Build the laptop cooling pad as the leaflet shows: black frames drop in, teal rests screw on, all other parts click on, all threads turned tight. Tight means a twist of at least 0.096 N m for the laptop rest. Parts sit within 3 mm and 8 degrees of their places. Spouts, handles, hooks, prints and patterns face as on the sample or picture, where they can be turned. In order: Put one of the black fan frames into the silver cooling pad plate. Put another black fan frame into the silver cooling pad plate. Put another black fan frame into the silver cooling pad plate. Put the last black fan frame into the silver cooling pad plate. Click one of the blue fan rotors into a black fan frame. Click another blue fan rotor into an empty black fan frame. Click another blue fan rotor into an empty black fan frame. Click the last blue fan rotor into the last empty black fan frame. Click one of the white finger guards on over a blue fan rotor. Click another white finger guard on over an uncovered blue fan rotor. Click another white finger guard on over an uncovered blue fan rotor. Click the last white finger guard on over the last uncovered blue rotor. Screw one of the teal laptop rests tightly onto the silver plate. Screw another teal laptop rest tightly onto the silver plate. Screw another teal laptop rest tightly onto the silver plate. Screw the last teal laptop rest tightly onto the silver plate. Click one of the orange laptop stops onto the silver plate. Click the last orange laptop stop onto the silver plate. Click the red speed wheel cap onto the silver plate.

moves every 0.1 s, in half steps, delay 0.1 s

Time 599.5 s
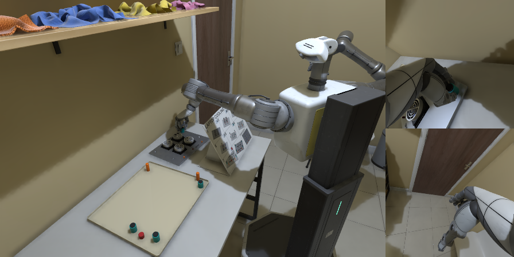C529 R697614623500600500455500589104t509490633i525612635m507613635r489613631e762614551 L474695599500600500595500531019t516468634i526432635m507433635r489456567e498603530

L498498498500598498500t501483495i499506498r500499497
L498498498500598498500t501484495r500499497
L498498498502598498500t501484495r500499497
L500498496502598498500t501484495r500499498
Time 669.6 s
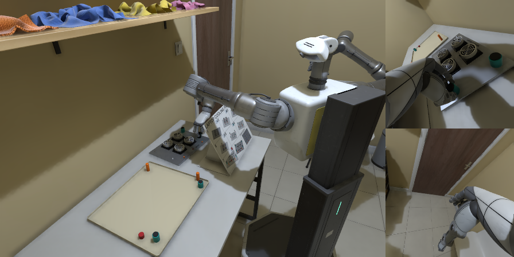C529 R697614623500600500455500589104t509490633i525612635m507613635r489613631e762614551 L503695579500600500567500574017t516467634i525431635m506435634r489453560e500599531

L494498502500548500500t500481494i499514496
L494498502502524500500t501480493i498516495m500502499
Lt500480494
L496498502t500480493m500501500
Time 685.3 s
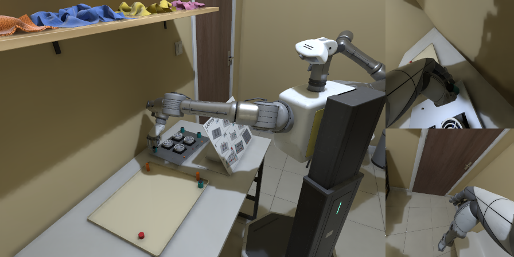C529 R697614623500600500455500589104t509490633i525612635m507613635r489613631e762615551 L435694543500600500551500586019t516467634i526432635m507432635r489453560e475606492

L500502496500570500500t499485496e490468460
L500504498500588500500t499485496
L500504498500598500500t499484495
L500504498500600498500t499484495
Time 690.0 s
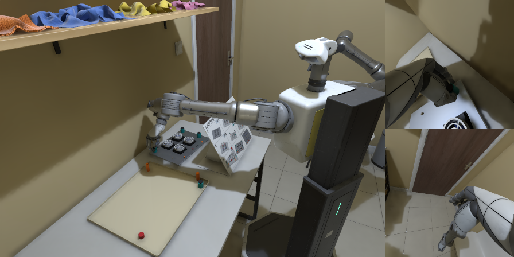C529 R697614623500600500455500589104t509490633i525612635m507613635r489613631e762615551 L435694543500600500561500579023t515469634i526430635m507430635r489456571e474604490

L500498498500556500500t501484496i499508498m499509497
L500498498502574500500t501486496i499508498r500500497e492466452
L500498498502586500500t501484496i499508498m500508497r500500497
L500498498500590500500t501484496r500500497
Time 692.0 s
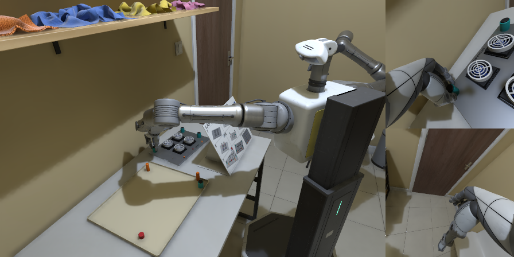C529 R697614623500600500455500589104t509490633i525612635m507613635r489613631e762615551 L435694543500600500556500417022t515470634i526432635m506432635r489453560e471596453

L502500498500486498500t500500499i500499500m500499500
L502500498500466498500t500501500i500498500m500498500
L502500498500450500500t499504500i500494500m500494500r500501501
L500498500498430502500t499504500i500494500m500493500r500502505e498500532
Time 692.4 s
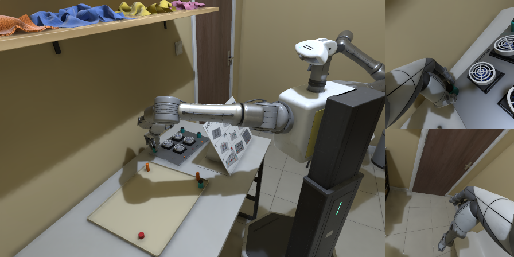C529 R697614623500600500455500589104t509490633i525612635m507613635r489613631e762615551 L435695543501600500569500428025t515471634i526431635m506430635r489453560e472595455

L500496500498412502500t500502500m500496500r500501506
L498496500498404502500r500501506
L500496500498404502500r500501506
L502498500498404502500
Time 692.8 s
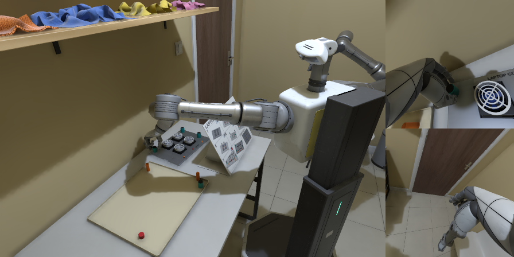C529 R697614623500600500455500589104t509490633i525612635m507613635r489613631e762615551 L435694543501600501599499484033t515474634i526425635m506425635r489455567e471596464

L502498500498404502500r500501503
L502498498498404500500r500500502e510524590
L502500498498406500500
L502500498498420500500
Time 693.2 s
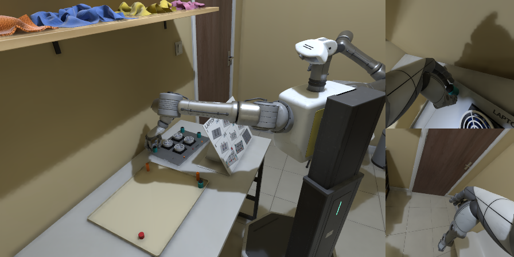C529 R697614623500600500455500589104t509490633i525612635m507613635r489613631e762615551 L435694543500600501585500553032t515474634i526425635m506425635r489456571e472600480

L504500498498438500500
L504498498498466500500
L502498498
L500498498500498500500
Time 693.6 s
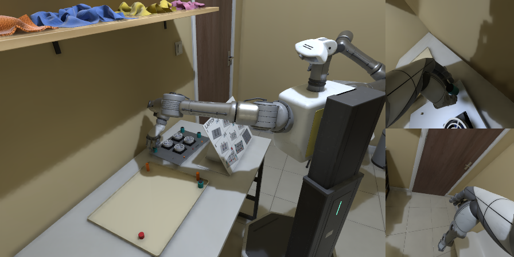C529 R697614623500600500455500589104t509490633i525612635m507613635r489613631e762615551 L435694543500600500560500580032t515474634i526425635m506425635r489456571e474605490

hold
L502500498t500499500i500501500m500501500
Lt501496500i500505500m500505500
Lt501492500
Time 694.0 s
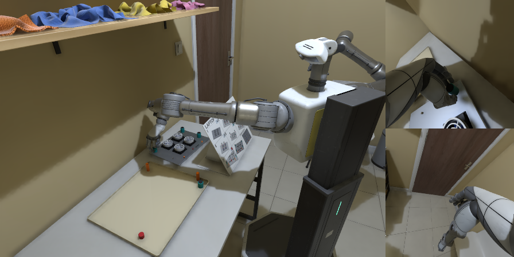C529 R697614623500600500455500589104t509490633i525612635m507613635r489613631e762615551 L435694543500600500559500581031t515473634i526426635m506425635r489456571e474605490

L500498496t501496500i500505500m500505500
Lt500497500i500505500m500505500
Lt500501500i500501500m501500500
Lt500493498i499502499m500502499r500500499
L502498498500508500500t501486496i499505498m500504497r500500497
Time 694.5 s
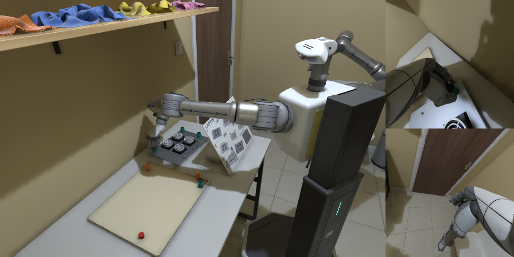C529 R697614623500600500455500589104t509490633i525612635m507613635r489613631e762615551 L435694543500600500559500581022t515470634i526431636m507431636r489456571e474605490

L502498498500518500500t502483495i499507498m500507497
L500498498500536500500t501485496r500500497
L500498496500556500500t501485496i499508498m500507498r500500497
L500498496500574500500t501485496r500500497
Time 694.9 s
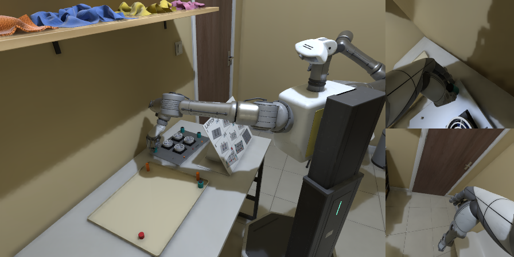C529 R697614623500600500455500589104t509490633i525612635m507613635r489613631e762615551 L435694543500600500571500571020t516467633i526431635m507431634r489456568e474603487

L498498498500586498500t501485496r500500497
L498498498502590498500t501485496r500499497
L500498498502592500500t501484496r500499497
L500498498502592500500t501484495r500499497
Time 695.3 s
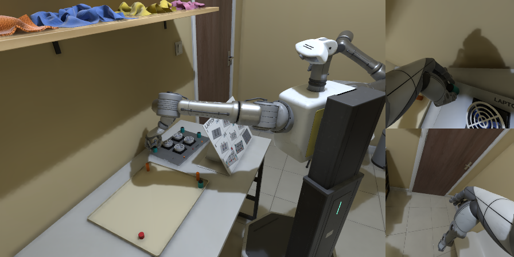C529 R697614623500600500455500589104t509490633i525612635m507613635r489613631e762615551 L435694543500600499599500517019t516468634i526432635m507432635r489456565e471598473

L500498498502592500500t501484495r500499497
L500500498502588498500t501484495
L502500498502584498500t501484495r500499498
L502500498502574498500t501485495r500499499
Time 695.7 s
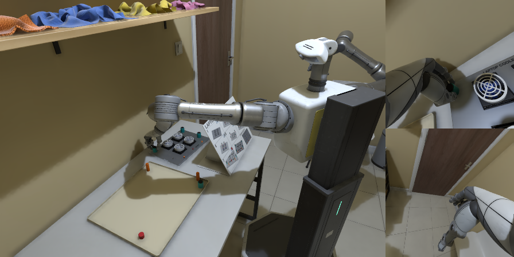C529 R697614623500600500455500589104t509490633i525612635m507613635r489613631e762614551 L435694542500600499587499451019t516467634i526432635m507432635r489454561e471595459

L502500500502560500500t501485495
L500498500504538500500t501486496
L498498500t501485495
Lt501485496
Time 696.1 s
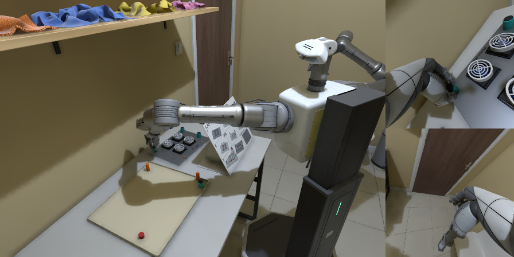C529 R697614623500600500455500589104t509490633i525612635m507613635r489613631e762614551 L435694542500600499557500418019t516467634i526431635m507431635r489453560e471597453

Lt501485496
L500498500500500500500t501486496i499507498m500506498
Lt500493498i499503499m500502499
Lt500500499i500499500m500499500
Lt500501500
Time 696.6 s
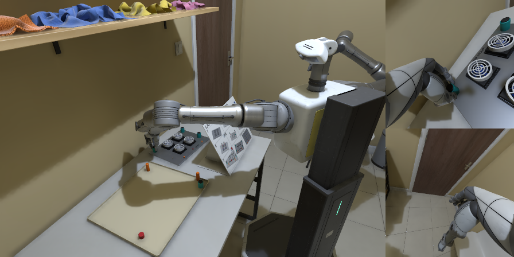C529 R697614623500600500455500589104t509490633i525612635m507613635r489613631e762614551 L435694542500600500556500417021t515469634i526432635m507432635r489453560e471598452

Li500499500m500499500
L504500498500484500500i500499500m500499500e500486518
L504500498500462500500t500501500i500498500m500498500
L502498500498446500500t499503500i500496500m500496500
L500498500498426500500m500496500e498502534
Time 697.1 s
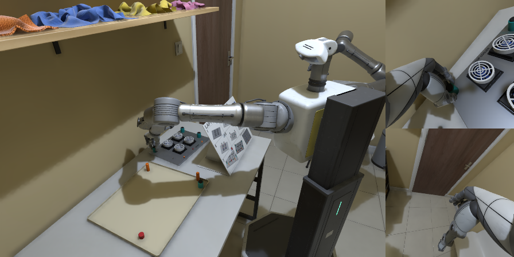C529 R697614623500600500455500589104t509490633i525612635m507613635r489613631e762614551 L435695542500600500567500425024t515470634i526430635m507429635r489453560e471595455

L498496500500410502500
L500496498500404502500i500498500r500502505
L500496500498404502500t500501500
L500498500496404502500r500501506
